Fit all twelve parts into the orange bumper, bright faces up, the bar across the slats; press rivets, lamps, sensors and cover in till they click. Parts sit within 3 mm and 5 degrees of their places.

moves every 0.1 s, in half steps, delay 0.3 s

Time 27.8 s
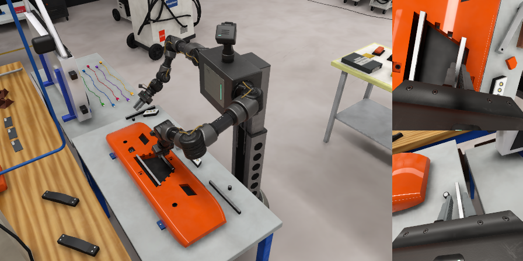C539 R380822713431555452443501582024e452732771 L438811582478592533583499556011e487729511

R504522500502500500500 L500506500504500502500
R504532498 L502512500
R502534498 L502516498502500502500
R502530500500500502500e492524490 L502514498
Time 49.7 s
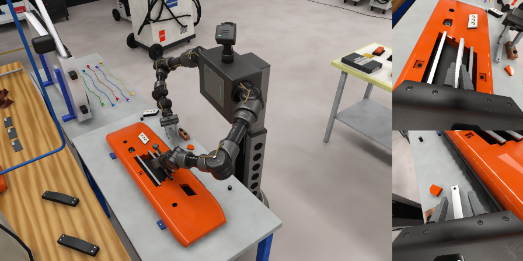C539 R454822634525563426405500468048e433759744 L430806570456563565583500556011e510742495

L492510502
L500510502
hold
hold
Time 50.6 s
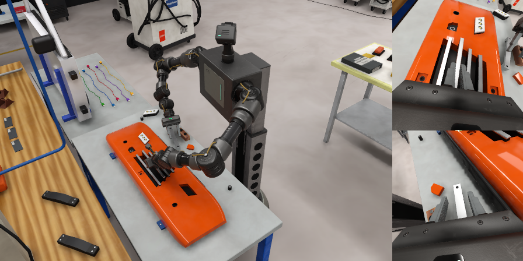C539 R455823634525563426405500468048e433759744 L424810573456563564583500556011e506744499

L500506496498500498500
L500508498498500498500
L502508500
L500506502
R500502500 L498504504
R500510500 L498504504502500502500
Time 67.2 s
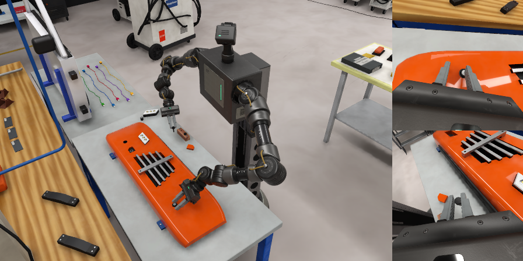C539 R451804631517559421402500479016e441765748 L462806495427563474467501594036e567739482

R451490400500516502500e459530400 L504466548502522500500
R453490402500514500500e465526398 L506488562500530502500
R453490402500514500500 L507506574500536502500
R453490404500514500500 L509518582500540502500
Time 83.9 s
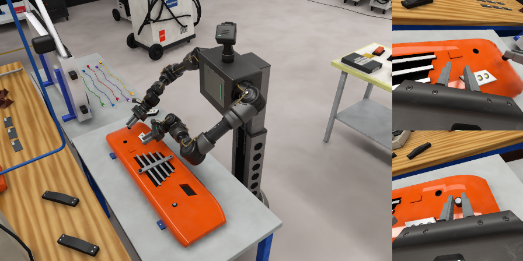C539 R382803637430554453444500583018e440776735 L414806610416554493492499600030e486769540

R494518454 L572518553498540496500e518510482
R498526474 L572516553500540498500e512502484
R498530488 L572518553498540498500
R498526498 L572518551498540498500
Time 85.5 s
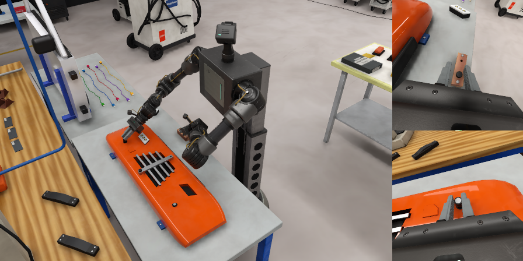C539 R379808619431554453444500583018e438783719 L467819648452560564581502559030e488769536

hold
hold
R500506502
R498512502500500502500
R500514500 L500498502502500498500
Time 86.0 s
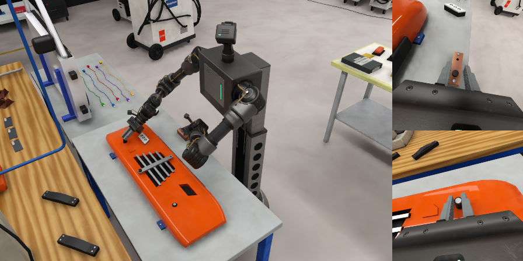C539 R379808619431554453444500583018e438783719 L468819649454560566583502556030e488770537

R500514500 L498500504
R500514500 L498508502
R500514500 L500518500502500500500
R502512500 L502524498
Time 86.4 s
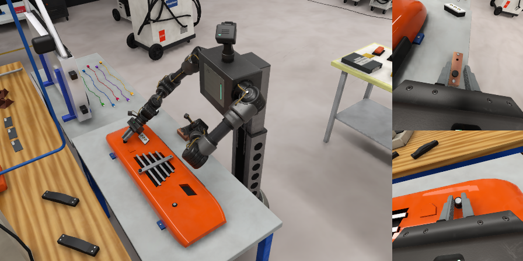C539 R379811619430554453444499583018e438783720 L468819649454559566583501556030e488770537

R502510500 L502526500
L500522500
R500502500 L500516500
L500508500
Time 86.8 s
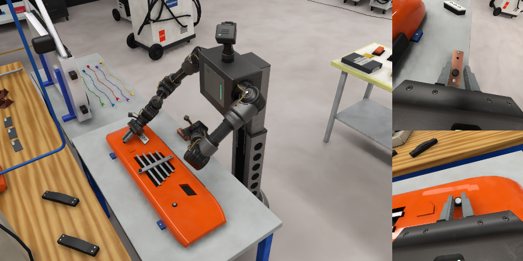C539 R379814619430554453444499583018e439784720 L468823649454559567583500556030e490773537

L500504500
hold
hold
hold
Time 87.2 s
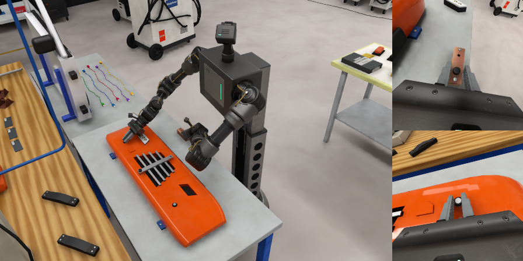C539 R379814619430554453444499583018e439784720 L468826649454559567583500556030e492774537

R500500500498500500518 L500500500500500500470
hold
R500500500500500500500
hold
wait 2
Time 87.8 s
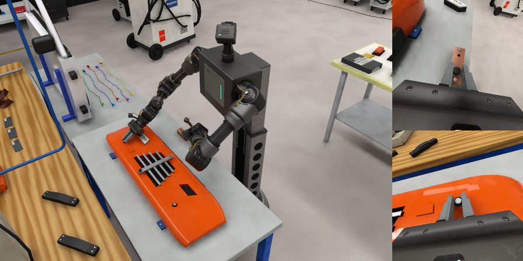C539 R379814619430554453444500583034e439784720 L468826649454559567583500556016e492774537

R500494500
R500482500
R496480510502500500500 L500498500
R488492528504500500500 L500496500
R484504532506500502500 L500490500
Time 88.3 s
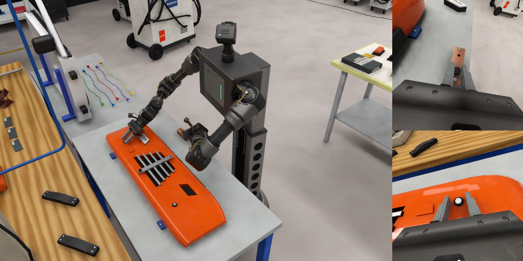C539 R379813619430554453444500583036e439784720 L468826649454559567583500556016e492774537

R492512518 L500482500
R498518506 L500468500
R500528504 L500454500e472466498
R500540508 L498444492
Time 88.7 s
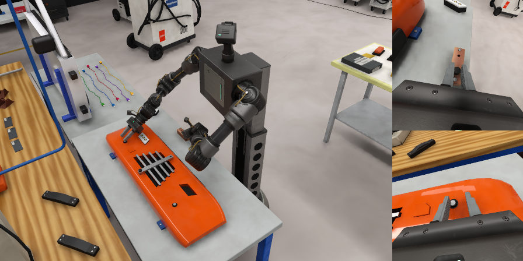C539 R377812624430554454444497583036e438782723 L468824649454559567583500556016e491773537

R500554510 L494440482
R498552508506500496500 L486444466
R500536502 L478450448
R500518498 L473462428
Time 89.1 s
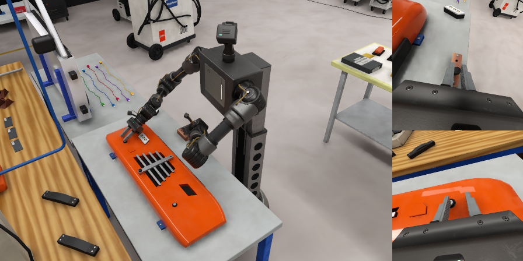C539 R377813624429551452444499583036e440783724 L468814648454559567583501556016e485765535

R498498496 L469472412
R500484504510502496500 L469480400
R506472518 L473482396e547438410
R516474538502506500500 L477482396
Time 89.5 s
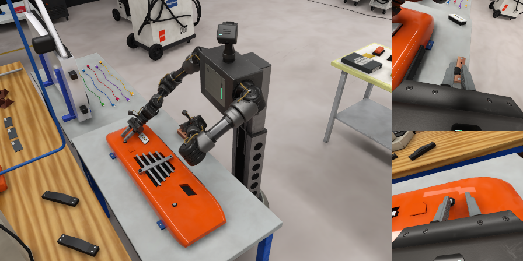C539 R377813624429551452444500583036e440783724 L466806639454559567582500557016e485755527

R522484558500508500500 L475482396
R525498578500510500500 L473484398
R527510596500512500500 L471484394
R533518606500514498500 L473486402
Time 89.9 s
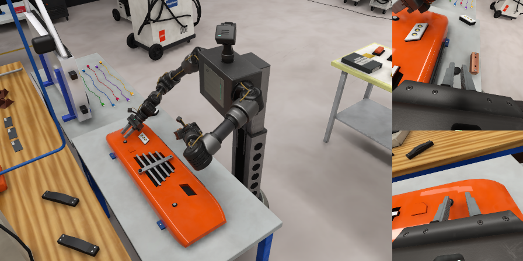C539 R378809628429554456446497584036e439780727 L460801617454559567583500556016e494743508

R535518608500516500500 L477490414e548458460
R533516610500516500500 L481496428e536466472
R531518608498516500500 L486502446e528484482
R531518610498516500500 L488506462
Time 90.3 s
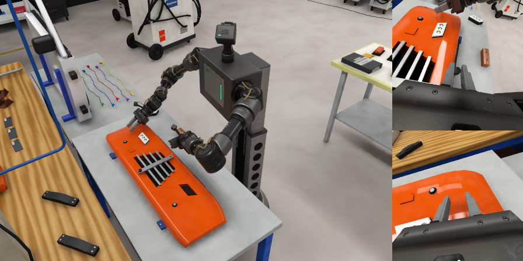C539 R385811649425555463454498589036e448774746 L454798594454559567583500556016e510731493

R533520608500514500500 L494510480
R533520610500516500500 L498510490
R533518610500516500500 L500510498
R533518608500516500500
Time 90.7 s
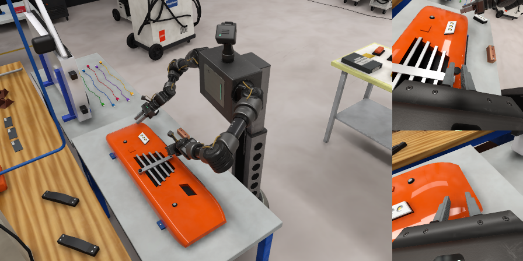C539 R392814672422555470464499593036e457765760 L451798583454559567583500556016e514729490

R533518608500516500500
R531518600500514502500
R527514586500512502500
R521512568500510500500
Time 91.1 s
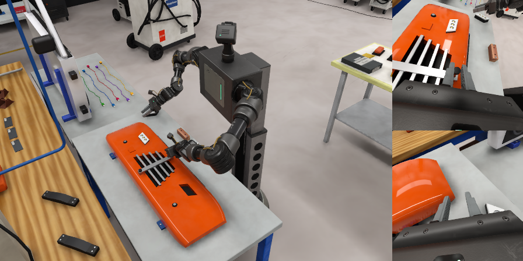C539 R399818694419555478474500597036e463754770 L451800583454559567583500556016e515730490

R516510550500508500500
R510506532
hold
R500500502
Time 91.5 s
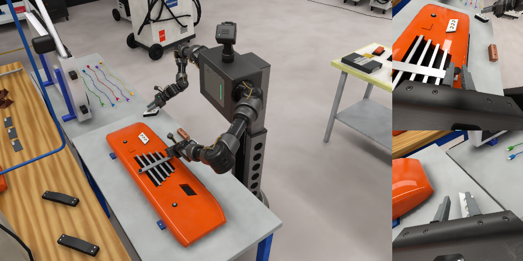C539 R404821711418555485481500598036e465746774 L451800583454559567583500556016e515730490

hold
hold
hold
R500500500500502500516 L500508500
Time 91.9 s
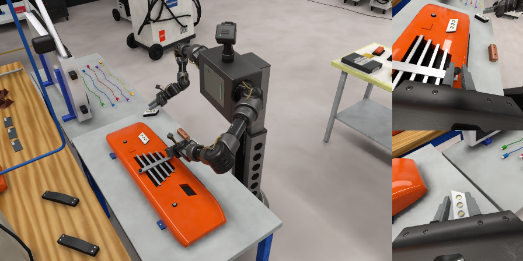C539 R405821714417554486483500598036e465745774 L451800583454559567583500556016e515730490

R500502500 L500514500498500498500
R500510498 L500518500
R500520498 L500518500
R500528500 L500524500
R500530500 L500530500
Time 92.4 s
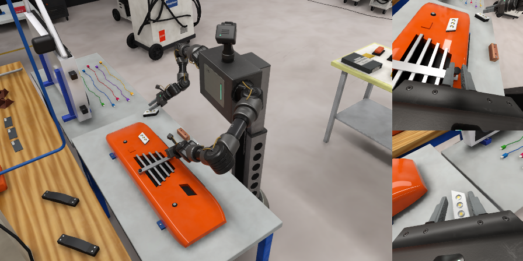C539 R405821714417554486484500599052e465746774 L451801583455559566583500556016e514731490

R500526498 L502530500
R500518498 L502522500
R502510500500500498500 L502512500
L500504498
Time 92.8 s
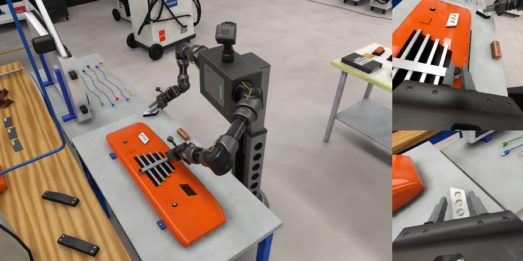C539 R405827714417554486483500599052e468752773 L450807583455560566583500556016e514735492

hold
R500500500
L500500500
R500500500500500500460 L500500500500500500520
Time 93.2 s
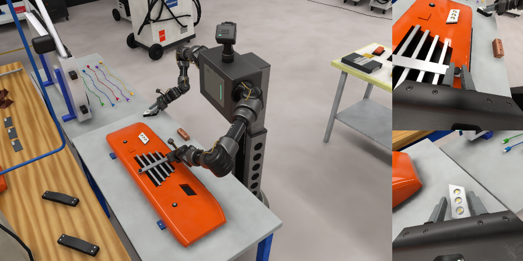C539 R405829714418555486484500599052e468752772 L451809583455560566583500556016e514736492

R500500500500500500460
R500500500500500500460
R500500500500500500460
hold
hold
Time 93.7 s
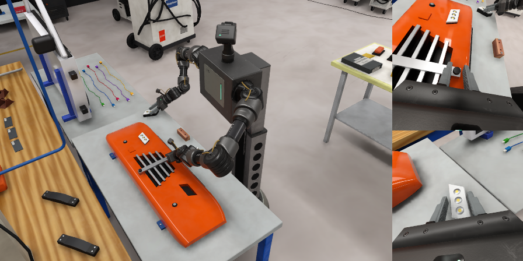C539 R405829714418555486483500599040e468752772 L451809583455560566583500556036e514736492

L500494500
L500480500
R500498500 L510478504502500500500
L528488512504502498500
R500488500 L532504516
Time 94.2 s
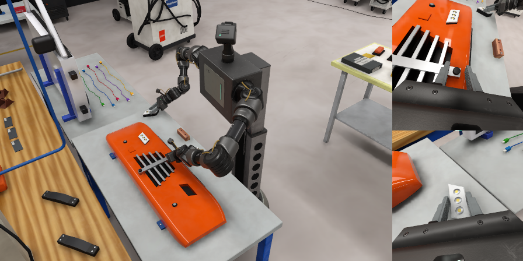C539 R405829714418555486484500599040e468752772 L451808583455560566583500556036e514735491

R500474500 L518510508502500498500
R500454500 L506518502
R500438500 L504528500e498514504
R500420496 L508540498
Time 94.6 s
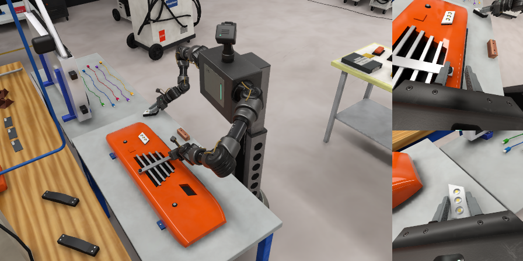C539 R405827714418555486484500599040e467750773 L455807585456559568583498556036e516736491

R500412486500496500500 L512554496
R500414472500492498500 L508550492
R498428454500490498500 L506534492
R501448434502486496500 L500518492
